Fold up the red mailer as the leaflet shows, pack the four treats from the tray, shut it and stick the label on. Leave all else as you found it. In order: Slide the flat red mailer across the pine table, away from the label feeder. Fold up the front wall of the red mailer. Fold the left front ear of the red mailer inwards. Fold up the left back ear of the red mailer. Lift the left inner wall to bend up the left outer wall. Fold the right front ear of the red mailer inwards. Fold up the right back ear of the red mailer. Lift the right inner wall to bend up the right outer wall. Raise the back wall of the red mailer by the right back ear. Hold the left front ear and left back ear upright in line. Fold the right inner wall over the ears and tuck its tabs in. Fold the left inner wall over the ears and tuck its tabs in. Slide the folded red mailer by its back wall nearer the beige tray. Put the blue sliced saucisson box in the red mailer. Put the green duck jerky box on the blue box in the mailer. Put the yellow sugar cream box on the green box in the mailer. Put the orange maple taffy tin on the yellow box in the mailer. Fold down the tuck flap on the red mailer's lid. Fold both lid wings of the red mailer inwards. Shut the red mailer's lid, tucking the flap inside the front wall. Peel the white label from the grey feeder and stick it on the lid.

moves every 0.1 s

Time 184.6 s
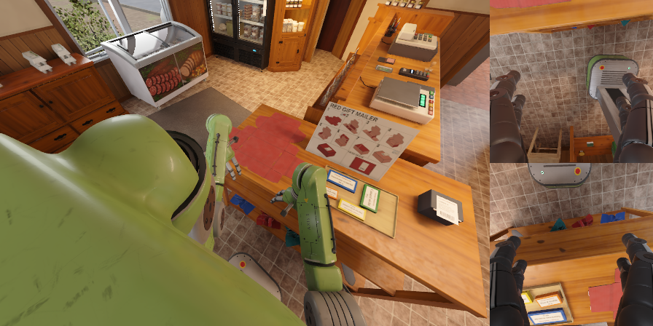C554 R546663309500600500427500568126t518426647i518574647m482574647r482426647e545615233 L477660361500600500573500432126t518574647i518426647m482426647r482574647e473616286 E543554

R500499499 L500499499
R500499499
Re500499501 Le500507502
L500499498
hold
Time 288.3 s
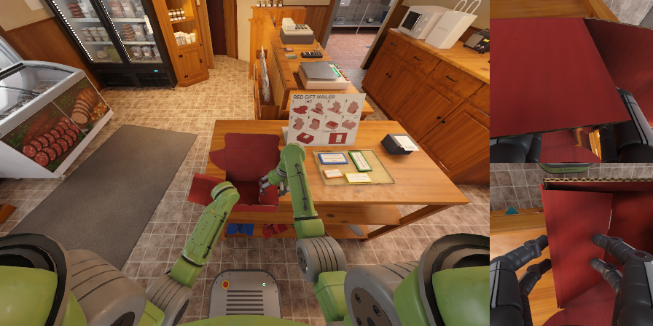C552 R531667343484599501401484505054t519465647i518535647m482534646r482465647e547620267 L477679345490586550401486504000t518510646i518496646m482493645r482507646e451634245 E500552

R499519502500499493500i500495500
R500519501500500491500t500507499i500492498m500493499r500510498
R501518500500500491500i500494498
R501515500500500492500t500507499i500493499m500493499r500510499
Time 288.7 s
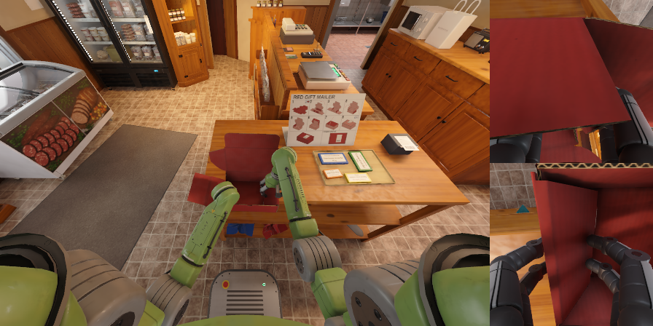C552 R532675344496600500400496504042t519469646i518527645m482527646r482469646e546623268 L478679345490586550401486504000t518510646i518496646m482493645r482507646e451634245 E500552

R501512499500500494500t500506499m500494499r500509499
R501509499t500506499i500495499m500494499r500509499
R501506499500500498500t500509499i500491499m500491499r500512498
R501504500499500498500t500509498i500490498m500491498r500513497
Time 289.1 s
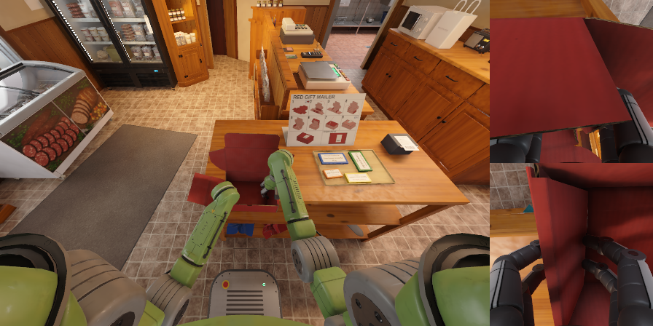C552 R533678344501600500400501504030t519475646i518521645m482520645r482475645e545624268 L477679345490586550401486504000t518510646i518496646m482493645r482507646e451634245 E500552

R501502500t500510498i500490498m500490498r500514497
R501501500t500510497i500490497m500490497r500515496
R502500499501500502500t500510498i500490497m500490497r500516496
R503499499501500504500t500510497i500488496m500488496r500516496 Li499512494m499512495r499486494
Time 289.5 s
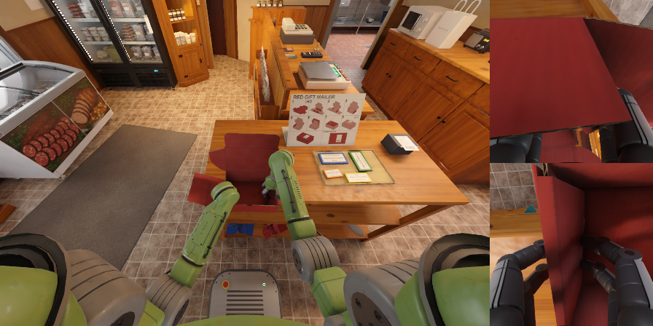C552 R534678343500600500400500504023t519480645i518518645m482518645r482479645e545624268 L478679345490586550401486504000t518510646i518496646m482493645r482507646e451634245 E500552

R503499500500500505500t500510497i500487495m500487495r500516495 Li499512494m499512495r499486494
R503499500500500505500t500510497i500484494m500484494r500516495 Li499512494m499512495r499486494
R504498500500500505500i500483494m500483494r500516495 Li499512494m499512495r499486494
R504498499500500505500t500509497i500482493m500481493r500516495 Li499512494m499512495r499486494
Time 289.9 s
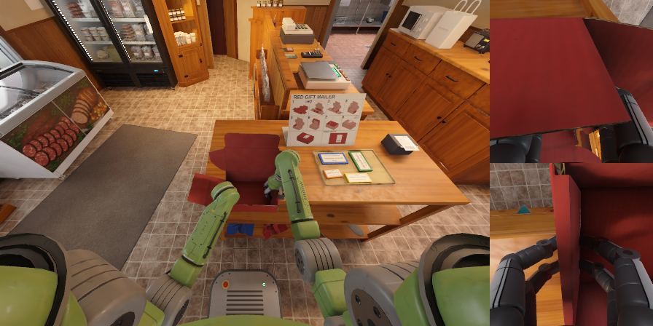C552 R535678343493600500400493504015t519484644i518515644m482515644r482484644e547624267 L478679345490586550401486504000t518510646i518496646m482493645r482507646e451634245 E500552

R504498499500500505500t500509496i500483493m500483492r500516494 Li499512495m499512495r499486494
R504498499501500505500t500508497i500484493m500484492r500515494 Li499512495m499512495r499486494
Rt500507497m500486493r500514494 Li499512495m499512495r499486494
Rt500511496i500483492m500482492r500518493 Li499512494m499512495r499486494
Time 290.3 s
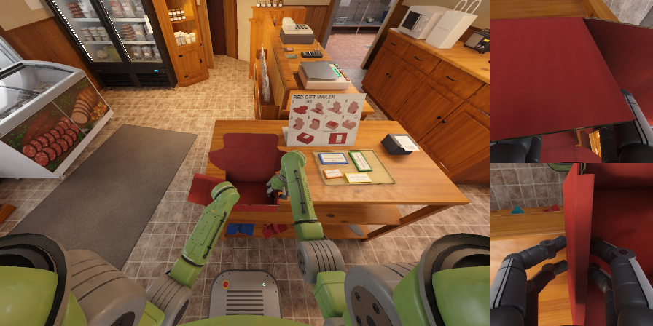C552 R536678343488599501401488504005t519489642i518509643m482509642r482489642e548624266 L478679345490586550401486504000t518510646i518496646m482493645r482507646e451634245 E500552

R500501500499500498500t500512496i500482491m500481491r500519492 Li499512494m499512495r499486494
R500504500499500496500i500480491m500480490r500520492 Li499513494m499512495r499486494
R499505500500500494500t500512495i500479490m500478489r500521491 Li499512495m499512495r499486494
R498505499500500493500t500513494i500478489m500477488r500522490 Li499512495m499512495r499486494
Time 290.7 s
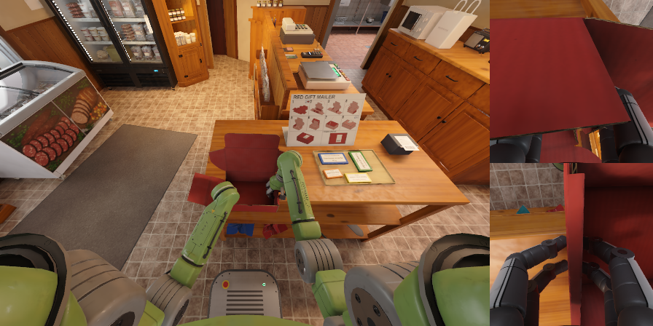C552 R537679343494600501400494504004t519489643i518509643m482509643r482489643e547624267 L478679345490586550401486504000t518510646i518496646m482493645r482507646e451634245 E500552

R498507499500500494500t500514493i500477487m500476487r500523488 Li499512495m499512495r499486494
R499508499499500495500t500515493i500477487m500476486r500524487 Li499513494m499512495r499486494
R499508499t500516492i500476487m500475486r500526486 Li499513494m499512495r499486494
R500508499t500517491i500475486m500474485r500527485 Li499513494m499512495r499486494
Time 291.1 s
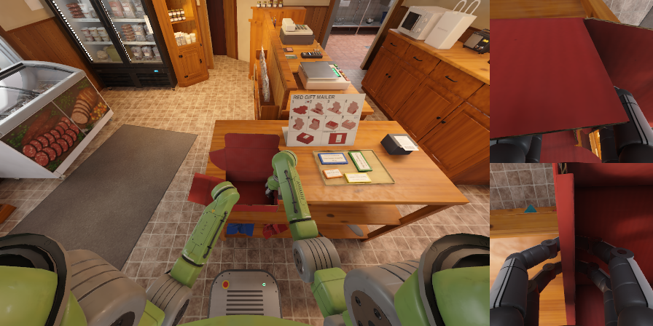C552 R537679344500600500400500505003t519489643i518508643m482508642r482489643e546624268 L478679346490586550401486504000t518510646i518496646m482493646r482507646e451634246 E500552

R500508499 Li499513495m499512495r499486494
Rt500518490i500474484m500473483r500529483 Li499513495m499512495r499486494
Rt500514493i500479489m500478488r500523488 Li498513495m498512495r499486494
Rt500505498i500492497m500492497r500508497 Li498512494m498512495r498486494
R499509499t500499500i500500501m500500501r500500501 Li498512494m498512495r498486494
Rt500499500i500501500m500501500r500499500 Li498512494m498512495r498486494
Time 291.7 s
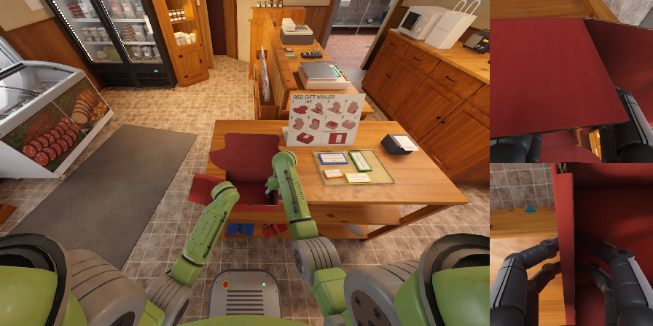C552 R536680344500600500400500505006t519487644i518509643m482509643r482487644e546625268 L478679346490586550401486504000t518510646i518496646m482493646r482507646e451634246 E500552

Rt500499500i500502500m500502500r500499500 Li498512495m498512495r498486494
Rt500498500i500502500m500502500r500499500 Li498512495m498512495r498486494
Rt500494501i500508501m500508501r500494501 Li498512495m498512495r498486494
Rt500489502i500511502m500511502r500490501 Li498512495m498512495r498486494
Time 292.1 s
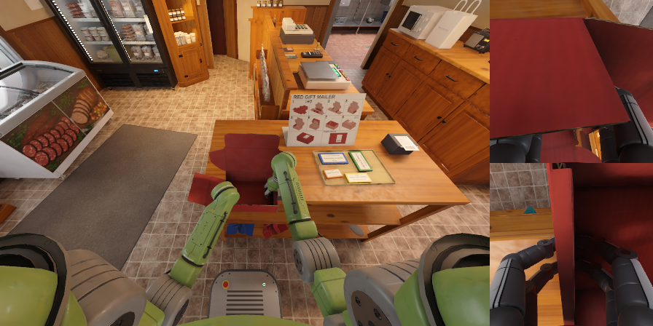C552 R536681343500600500400500504016t519483644i518514644m482514644r482484644e546625268 L478679345490586550401486504000t518510646i518496646m482493646r482507646e451634245 E500552

Ri500511503m500511503r500490502 Li498512495m498512495r498486494
Rt500495502i500508502m500508502 Li498512495m498512495r498486494
Li498512495m498512495r498486494
Rt500499501i500504501m500504501 Li498512495m498512495r498486494
R500499499i500504501m500504501 Li498512495m498512495r498486494
Li498512495m498512495r498486494
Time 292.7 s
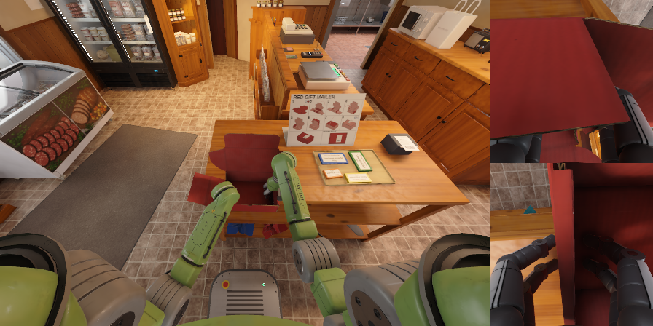C552 R536681343500600500400500504033t519475647i518524646m482524646r482476646e546625267 L478679345490586550401486504000t518510646i518496646m482493646r482507646e451634245 E500552

R500497500m500503501 Li498512495m498512495r498486494
R500490500i500501500m500501500 Li498512495m498512495r498486494
R500481500i500499500m500499500e500495502 Li498512495m498512495r498486494
R500470500500500501500i500499500e500492502 Li498512495m498512495r498486494
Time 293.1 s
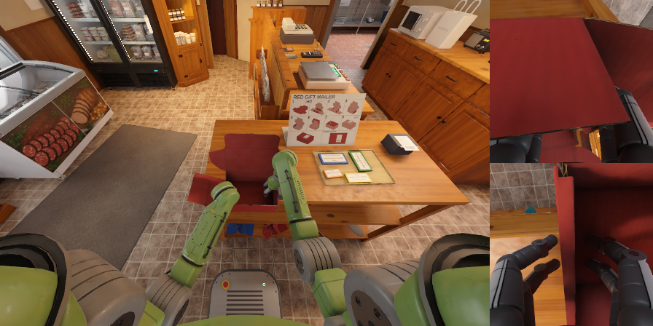C552 R536677343500600500400500505035t519475647i518526647m482526647r482476646e546624268 L478679345490586550401486504000t518510646i518496646m482493646r482507646e451634245 E500552

R500462500500500502500 Li498512495m498512495r498486494
R502460500500500503500 Li498512495m498512495r498486494
R505464499500500505500 Li498512495m498512495r498486494
R511474499500500508500 Li498512495m498512495r498486494
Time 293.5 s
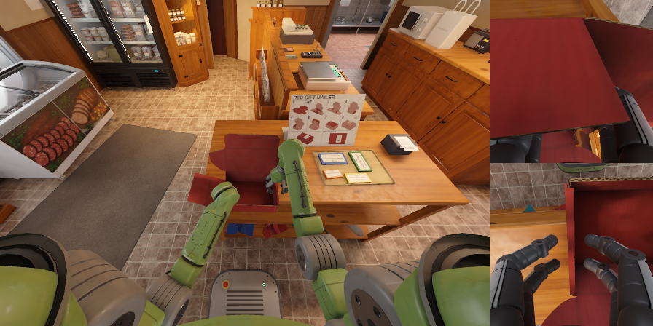C552 R537662343495600501400495505034t519475647i518525647m482525647r482476646e547618269 L478679345490586550401486504000t518510646i518496646m482493646r482507646e451634245 E500552

R516487499500500511500 Li498512495m498512495r498486494
R512496499500500509500 Li498512495m498512495r498486494
Li498512495m498512495r498486494
Li498512495m498512495r498486494
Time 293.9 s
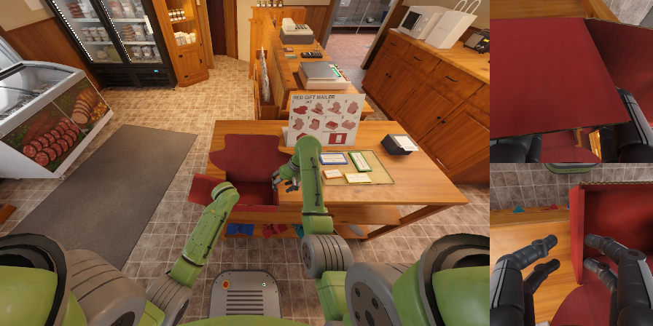C552 R541659343484599501401484505034t519475647i518525647m482525647r482476646e549616268 L477679345490586550401486504000t518510646i518496646m482493646r482507646e450634245 E500552

Li498512495m498512495r498486494
Li498512495m498512495r498486494
Li498512495m498512495r498486494
Li498512495m498512495r498486494
R500501500 Li498512495m498512495r498486494
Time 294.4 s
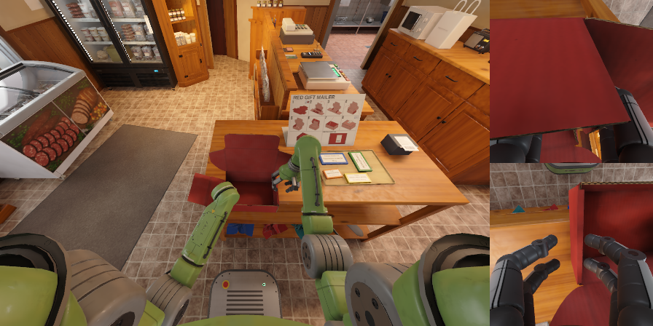C552 R541659343484599501401484505034t519475647i518525647m482525647r482476646e550616268 L478679345490586550401486504000t518510646i518496646m482493646r482507646e451634245 E500552

Li498512495m498512495r498486494
Li498512495m498512495r498486494
Li498512495m498512495r498486494
Li498512495m498512495r498486494
R501502499 Li498512495m498512495r498486494
R503506499500499500500 Li498512495m498512495r498486494
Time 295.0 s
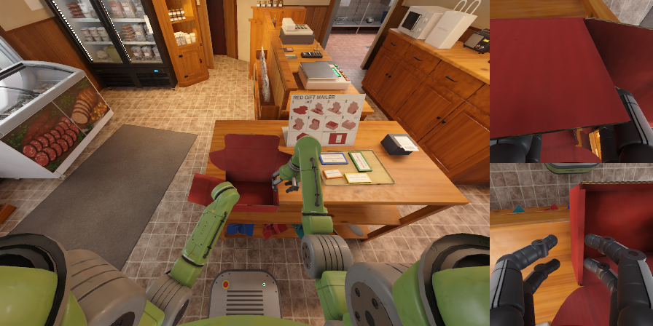C552 R541659343484599501401484505034t519475647i518525647m482525647r482476646e550616268 L478679345490586550401486504000t518510646i518496646m482493646r482507646e451634245 E500552

R503509500 Li498512495m498512495r498486494
R502509500 Li498512495m498512495r498486494
R500510500 Li498512495m498512495r498486494
R500509500 Li498512495m498512495r498486494
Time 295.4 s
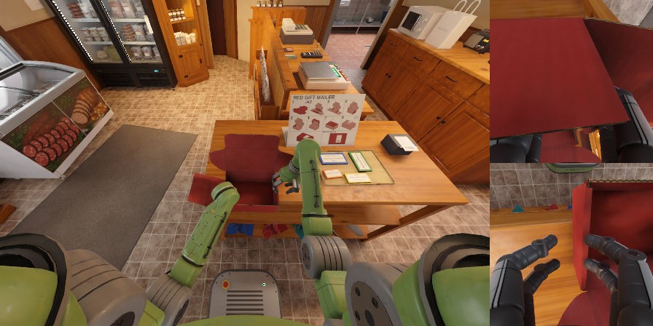C552 R542663343484599501401484504034t519475647i518525646m482525646r482476646e550618268 L478680345490586550401486504000t518510646i518496646m482493646r482507646e451634245 E500552

R500513499 Li498512495m498512495r498486494
R500515499 Li498512495m498512495r498486494
R500516499 Li498512495m498512495r498486494
R501515499i500500502 Li498512495m498512495r498486494
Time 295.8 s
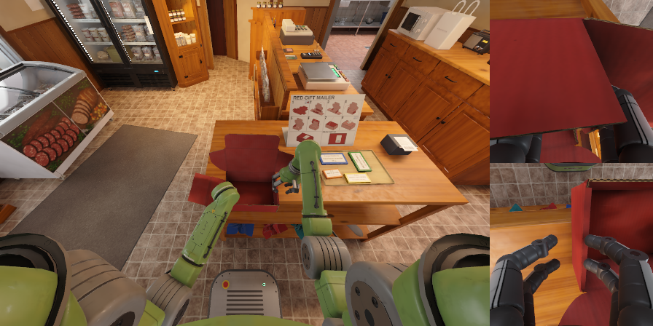C552 R542664344482598502402482503034t519475647i518525645m482525645r482476646e550619269 L478680346490586550401487504000t518510646i518496646m482493646r482507646e451634246 E500552

Rm500501502 L499505500498500501500i498512495m498512495r498486494
Ri500501503 Li498513495m498512495r498486494
Ri500501504m500501503 Li498513495m498512495r498486494
R501507499t500494500i500507504m500507503r500494501 Lt500493497i499506497m499506497r499493497
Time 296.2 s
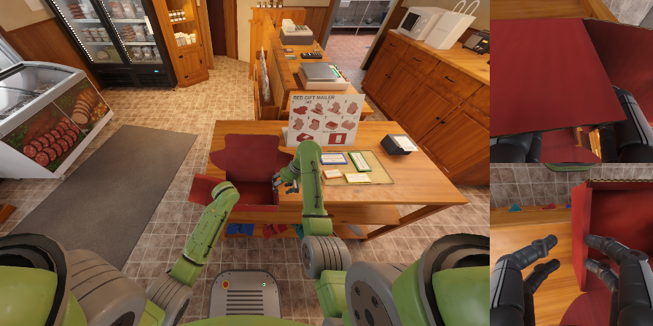C552 R542663344482598502402482503035t519475647i518525645m482525646r482475646e550619269 L478679346490586550401486504000t518510646i518496646m482493646r482507646e451634247 E500552

R500493499i500508504m500508503 Lt500499500i500500499m500501500r500499500
R499487500i500508503m500508502r500495500 Lt500501500i500499500m500499500r500501500
R499488500i500504500m500504500 Lt500502500i500498500m500499500r500502500
R494494500500500497500i500499498m500499499 L497492500497500498500t500503500i500497501m500498500r500502500
